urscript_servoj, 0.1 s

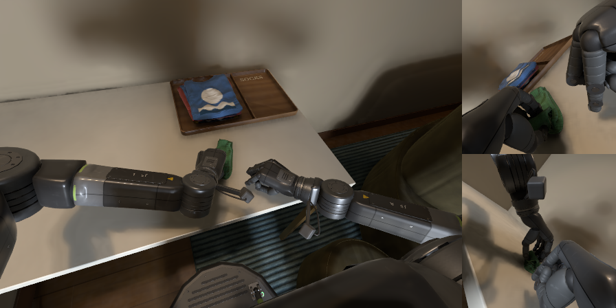R joints -15 66 -21 130 -28 -3 74, 352 -145 818, 44 41 -79, 58 54 61, 0, tips 21 44 81, 18 48 125, 6 44 74, -10 40 66, -22 39 60. L joints 81 11 -110 111 11 -74 95, 428 -74 802, 29 -14 -95, -85 42 -32, 17, tips 16 -35 122, 21 -65 124, 4 -70 125, -13 -68 121, -27 -69 109. Torso joints 242. Base. Head -17 49. Camera 108 15 1325, 56 -22 -80, -30 -95 5
servoj([-0.2704, 1.1525, -0.3643, 2.2772, -0.4841, -0.0549, 1.2869]) # right
rq_move(255) # right
set_thumb([0.021, 0.044, 0.081]) # right
set_index([0.018, 0.048, 0.125]) # right
set_middle([0.006, 0.044, 0.074]) # right
set_ring([-0.010, 0.040, 0.066]) # right
set_little([-0.022, 0.039, 0.060]) # right
servoj([1.4180, 0.1926, -1.9134, 1.9452, 0.1972, -1.2906, 1.6644]) # left
rq_move(210) # left
set_thumb([0.016, -0.035, 0.122]) # left
set_index([0.021, -0.065, 0.124]) # left
set_middle([0.004, -0.070, 0.125]) # left
set_ring([-0.013, -0.068, 0.121]) # left
set_little([-0.027, -0.069, 0.109]) # left
set_torso([0.242])
set_base([0.000, 0.000, 0.0000])
set_head([-0.3014, 0.8506])

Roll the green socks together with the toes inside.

servoj([-0.2721, 1.1485, -0.3649, 2.2761, -0.4848, -0.0556, 1.2865]) # right
set_thumb([0.021, 0.045, 0.081]) # right
set_index([0.017, 0.049, 0.124]) # right
set_middle([0.006, 0.043, 0.074]) # right
set_little([-0.023, 0.039, 0.060]) # right
servoj([1.4128, 0.1920, -1.9155, 1.9414, 0.1781, -1.2905, 1.6686]) # left
rq_move(255) # left
set_thumb([0.016, -0.039, 0.121]) # left
set_index([0.021, -0.061, 0.123]) # left
set_middle([0.004, -0.067, 0.124]) # left
set_ring([-0.013, -0.064, 0.121]) # left
set_little([-0.027, -0.066, 0.109]) # left
